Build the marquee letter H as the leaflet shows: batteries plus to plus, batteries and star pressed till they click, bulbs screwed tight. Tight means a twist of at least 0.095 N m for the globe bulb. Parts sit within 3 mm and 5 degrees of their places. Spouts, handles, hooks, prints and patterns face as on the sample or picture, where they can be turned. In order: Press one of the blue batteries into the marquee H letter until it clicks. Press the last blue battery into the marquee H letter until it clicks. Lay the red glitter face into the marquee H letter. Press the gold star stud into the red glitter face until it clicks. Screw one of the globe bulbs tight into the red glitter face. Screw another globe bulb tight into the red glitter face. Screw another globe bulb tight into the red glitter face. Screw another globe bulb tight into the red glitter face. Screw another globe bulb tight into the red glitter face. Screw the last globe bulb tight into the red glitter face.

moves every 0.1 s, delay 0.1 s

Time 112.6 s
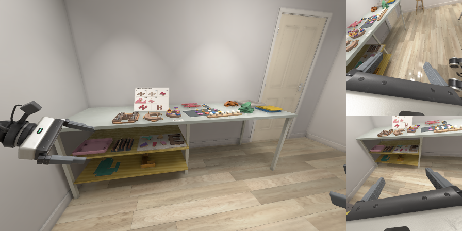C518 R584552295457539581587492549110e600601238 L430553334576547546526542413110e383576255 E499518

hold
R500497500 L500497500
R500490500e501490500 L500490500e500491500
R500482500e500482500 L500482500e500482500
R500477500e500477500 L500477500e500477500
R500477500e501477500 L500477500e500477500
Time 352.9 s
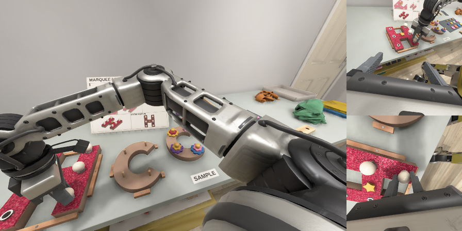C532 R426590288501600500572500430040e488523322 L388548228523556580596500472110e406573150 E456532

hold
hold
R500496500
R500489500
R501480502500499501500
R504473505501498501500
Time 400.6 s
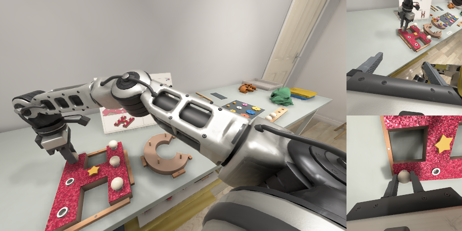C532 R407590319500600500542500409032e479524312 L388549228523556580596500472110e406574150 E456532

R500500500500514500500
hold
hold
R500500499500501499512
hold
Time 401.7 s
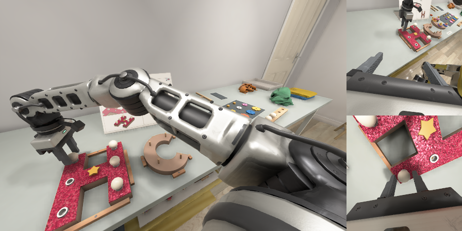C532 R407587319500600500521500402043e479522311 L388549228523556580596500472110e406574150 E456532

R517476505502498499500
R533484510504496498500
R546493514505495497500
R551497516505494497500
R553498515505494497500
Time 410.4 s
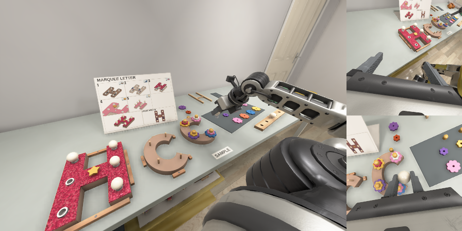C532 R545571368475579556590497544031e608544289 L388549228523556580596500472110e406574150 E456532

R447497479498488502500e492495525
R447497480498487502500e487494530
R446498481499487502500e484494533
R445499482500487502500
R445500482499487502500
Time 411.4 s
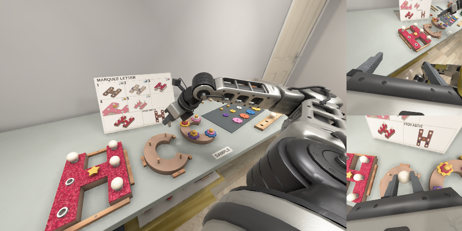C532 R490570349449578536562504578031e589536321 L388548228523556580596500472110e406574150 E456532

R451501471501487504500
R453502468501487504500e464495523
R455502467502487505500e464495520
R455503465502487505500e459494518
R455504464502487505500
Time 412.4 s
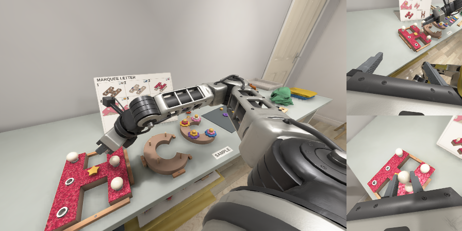C532 R439573314426567509517505598031e544534342 L388548228523556580596500472110e406573150 E456532

R456505475503487507500
R463504479502490506500
R472503484502492505500
R480502489502494503500e482501497
R487501493501496502500
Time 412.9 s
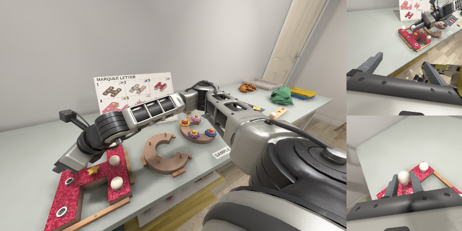C532 R417575301418558495495501600031e523538341 L388548228523556580596500472110e406573150 E456532

R492501496
R495501498500499501500
R497500499
hold
hold
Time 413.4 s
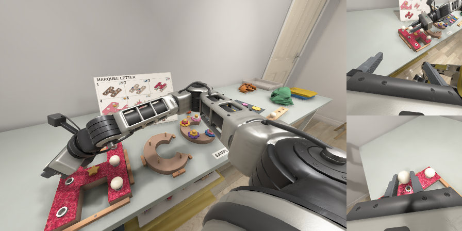C532 R413575299418556493492500600031e520539340 L388548228523556580596500472110e406573150 E456532

hold
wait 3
R502505500
R504510500
R505516501
R505517501
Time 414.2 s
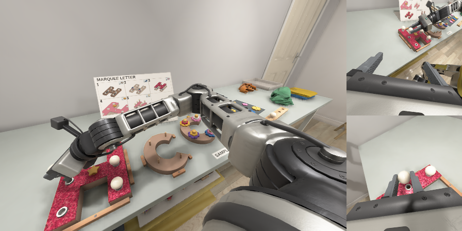C532 R415579299418556493492500600031e521542340 L388548228523556580596500472110e406573150 E456532

R505515501
R503510500
R501505500
R501503500
R500503500
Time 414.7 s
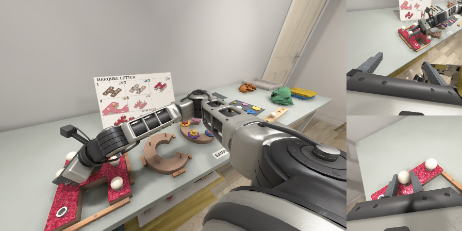C532 R416584299418556493492500600031e523545340 L388548228523556580596500472110e406573150 E456532

R500504500
R500505500
R500506500
R500505500
R500503500
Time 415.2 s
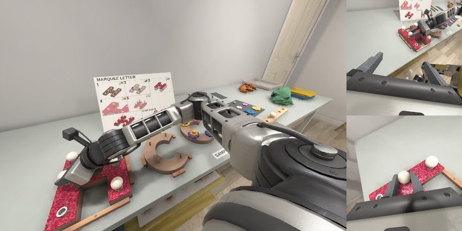C532 R416586299418556493492500600031e523547340 L388548228523556580596500472110e406573150 E456532

hold
hold
R500502500500500500512
hold
hold
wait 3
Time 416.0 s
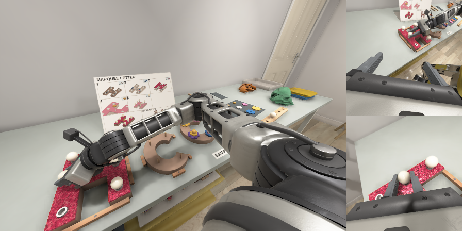C532 R416586299417555493492500600031e523548340 L388548228523556580596500472110e406573150 E456532

hold
hold
R500500500501499498500e496490500
R500500500501498495500e495484501
R500500500502496491500
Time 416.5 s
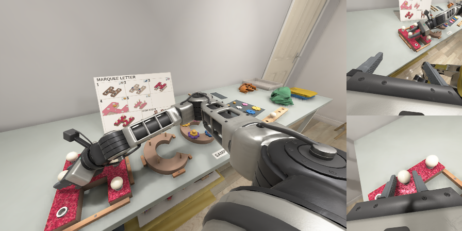C532 R416587299419558493491500600043e522545340 L388548228523556580596500472110e406573150 E456532

R501501500503494486500
R501500500503493484500
R501499500503492483500
R502499500503492483500
R502499500504493483500e480479491
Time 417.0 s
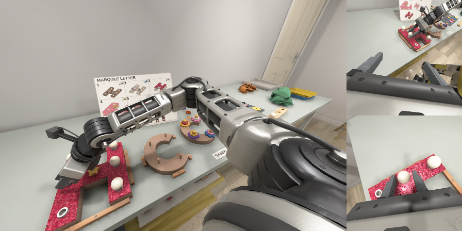C532 R416588299437577488479498598043e513530338 L388549228523556580596500472110e406574150 E456532

R502501499504493483500
R501500499504493483500
R501500499505492484500
R501500500506492484500
R502501500506493484500
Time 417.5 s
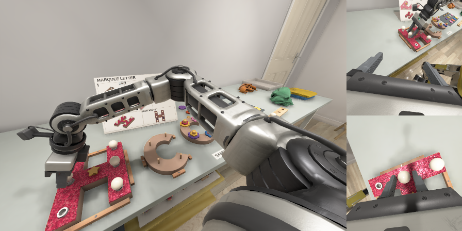C532 R417588299465593488465499594043e501525332 L388549228523556580596500472110e406574150 E456532

R501501500507493484500
R501501500507493485500
R501500500506493486500
R501500501505495488500
R500500501504496492500
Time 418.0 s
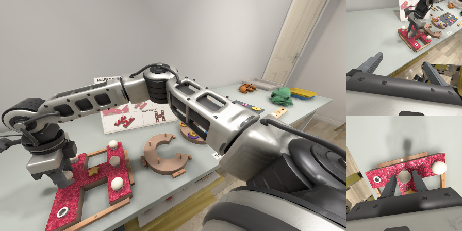C532 R418588299493600497453500588043e489523322 L388549228523556580596500472110e406574150 E456532

R500500500502498495500
R500500500501499498500
hold
hold
hold
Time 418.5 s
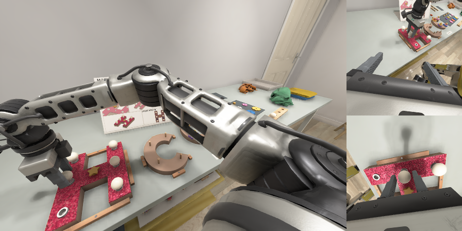C532 R418588299500600500450500587043e486523320 L388549228523556580596500472110e406574150 E456532

R500500501500500500486
hold
R500500500
hold
R500500500500511500500
R500500500500530500500
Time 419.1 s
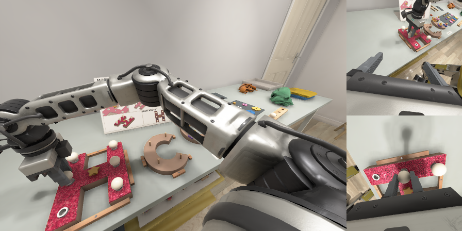C532 R418588300500600500450500587031e486523320 L388549228523556580596500472110e406574150 E456532

R500500500500544500500
R500500500500548500500e498491496
R500500500500549500500
R500500500500550500500
R500500500500549500500
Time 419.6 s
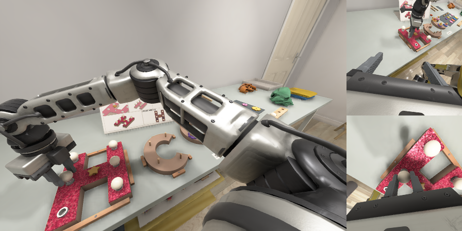C532 R418588299500600500530501595031e486519319 L388548228523556580596500472110e406574150 E456532

R500500500500549499500
R500500500500549499500
R500500500500550500500
R500500501500549500500
R500500501500549500500
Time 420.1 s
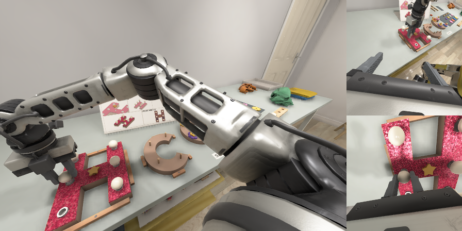C532 R418588299500600499590500544031e486517318 L388548228523556580596500472110e406573150 E456532

R500500501501549500500
R500500501500550499500
R500500501500539499500
R500500501500519500500
hold
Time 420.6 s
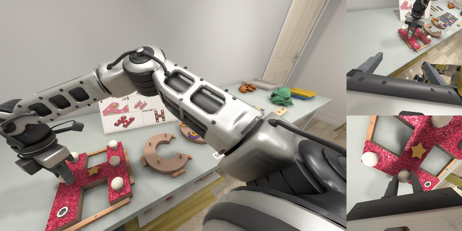C532 R418588299500600499592500461031e485514316 L388548228523556580596500472110e406573150 E456532

hold
R500500501501500500510
hold
hold
hold
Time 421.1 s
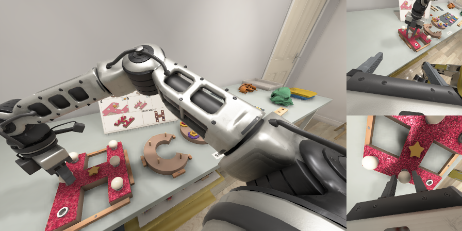C532 R418588300500600500590500457041e485513316 L388548228523556580596500472110e406574150 E456532

R500500499500496500500
R500500499500477500500
R501500500500457500500
R500500500500447500500e500506503
R500500500500445500500
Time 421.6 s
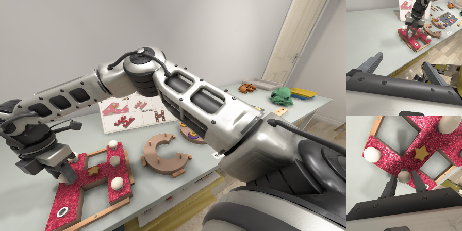C532 R418588299500600500600500497041e486515317 L388548228523556580596500472110e406574150 E456532

R500500500500444500500
R500501500500444500500
R500500500500444500500
R500500500500445500500
R500500501500445500500
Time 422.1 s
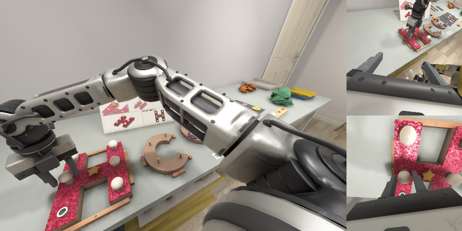C532 R418588299500600500554500584041e486520319 L388548228523556580596500472110e406573150 E456532

R500500500500444500500
R500500500500444500500
R500500499500445500500
R500500500500445500500e500503501
R500500500500444500500
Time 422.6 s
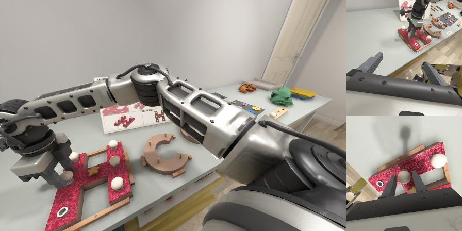C532 R418588299500600500457500590041e486523320 L388548228523556580596500472110e406573150 E456532

R500500500500444500500
R500501500500445500500
R500500500500445500500
R500500500500444500500
R500500500500444500500
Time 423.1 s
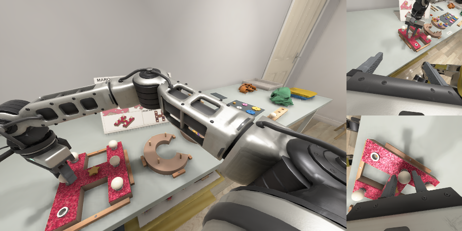C532 R418588299500600500401500511041e486526321 L388548228523556580596500472110e406574150 E456532

R500500500500445500500
R500500500500445500500
R500500500500444500500e499502500
R500500500500444500500
R500500500500445500500
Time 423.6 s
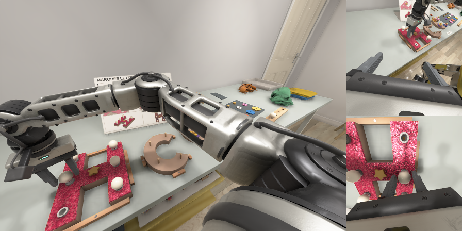C532 R418588299500600500439500421041e487528321 L388548228523556580596500472110e406574150 E456532

R500500500500445500500
R500500500500448500500
R500500500500467500500
R500500500500487500500
hold
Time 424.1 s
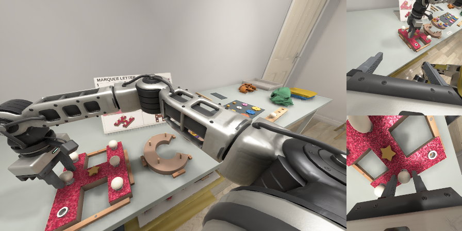C532 R418588299499600499514500401041e487529322 L388548228523556580596500472110e406574150 E456532

R500500500500500500488
hold
hold
hold
R500500500500504500500
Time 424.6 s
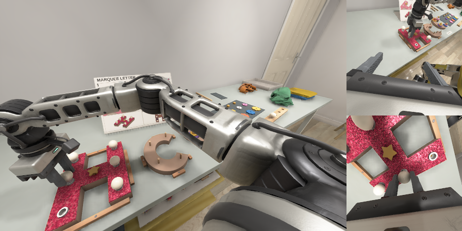C532 R418588299499600499515500401031e487529322 L388548228523556580596500472110e406574150 E456532

R500500500500523500500
R500501500500544499500
R500501500500554499500e499494498
R500501500500555500500
R500501500500555500500
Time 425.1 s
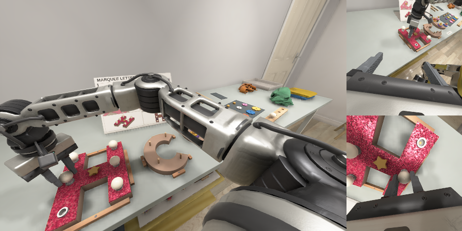C532 R418588299500600500445499416031e486528321 L388548228523556580596500472110e406574150 E456532

R500501500500556500500
R500501500500556500500
R500501500500555500500
R500501500500555500500
R500501500500556500500
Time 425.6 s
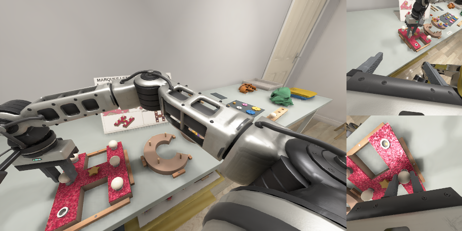C532 R418588299499600500400499502031e487526321 L388548228523556580596500472110e406574150 E456532

R500501500500556500500e499494498
R500501500500556499500
R500500500500555499500
R500500500500555500500
R500500500500556500500
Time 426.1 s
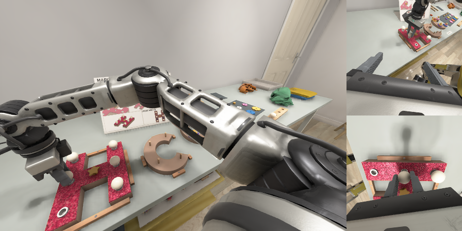C532 R418588299500600500450500586031e486523320 L388548228523556580596500472110e406574150 E456532

R500500500500556500500
R500500500500555500500e500491497
R500500500500555500500
R500500500500556500500
R500500500500556500500
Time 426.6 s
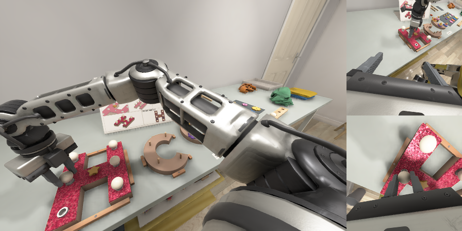C532 R418588299500600500548500588031e486519319 L388548228523556580596500472110e406573150 E456532

R500500500500556500500
R500500500500555500500
R500500500500555500500
R500500500500556500500
R500500500500556500500e498490494
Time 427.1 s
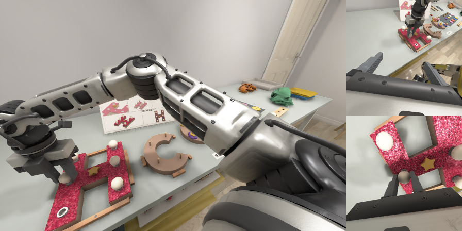C532 R418589299500600500600500505031e486516317 L388548228523556580596500472110e406573150 E456532

R500500500500552500500
R500500500500533500500
hold
hold
R500500500500500500500
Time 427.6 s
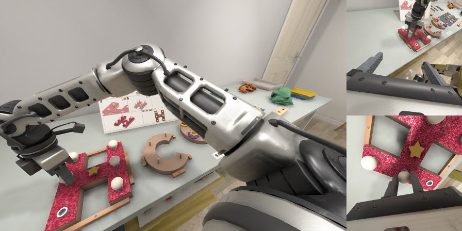C532 R418589299500600500590500457031e485513316 L388548228523556580596500472110e406573150 E456532

hold
R500500500500500500509
hold
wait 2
R500500500500496500500
R500500500500477500500
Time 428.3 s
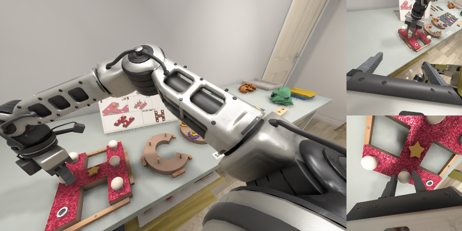C532 R418589299500600500591500458040e485513316 L388548228523556580596500472110e406573150 E456532

R500500500500457500500
R500500500500447500500
R500500500500445500500
R500500500500444500500
R500500501500444500500
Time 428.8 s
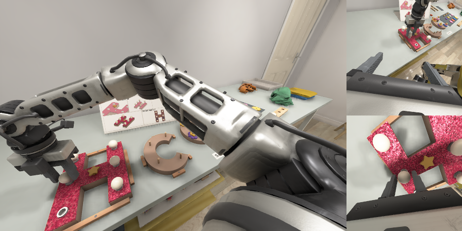C532 R418589299500600500593500538040e486518318 L388548228523556580596500472110e406573150 E456532

R500501500500445500500
R500500500500445500500
R500500500500444500500
R500500500500444500500e501504502
R500500500500445500500
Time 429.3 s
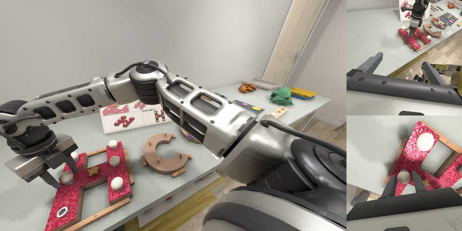C532 R418589299500600500516500599040e486522319 L388548228523556580596500472110e406573150 E456532

R500500500500445500500
R500501500500444500500
R500500500500444500500
R500500500500445500500
R500500500500445500500
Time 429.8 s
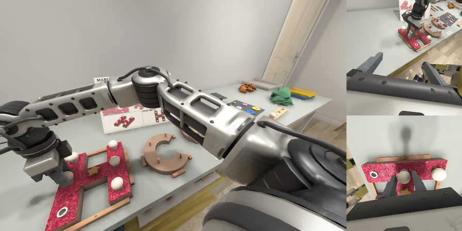C532 R418589299500600500424500566040e486525321 L388548228523556580596500472110e406574150 E456532

R500500500500444500500
R500500500500444500500
R500500500500445500500e499501500
R500500500500445500500
R500500500500444500500
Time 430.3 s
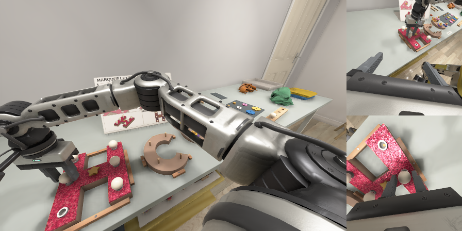C532 R418589299500600500405500470040e487527321 L388548228523556580596500472110e406574150 E456532

R500500500500444500500
R500500500500445500500
R500500500500445499500
R500500500500444499500
R500500500500448500500
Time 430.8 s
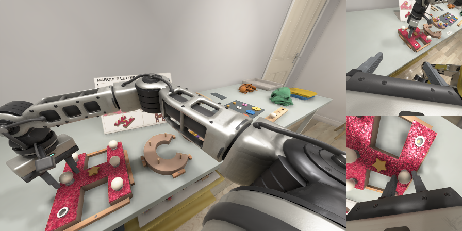C532 R418589299500600500466500406040e487529322 L388549228523556580596500472110e406574150 E456532

R500500500500467500500
hold
R500500499500498500500
R500501500500500500489
hold
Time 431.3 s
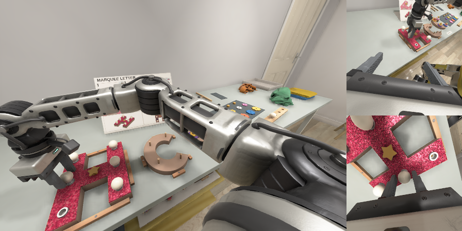C532 R418589299500600500515500401039e486530322 L388549228523556580596500472110e406574150 E456532

hold
hold
R500500500500504500497
R500500500500523500500
R500501500500543500500
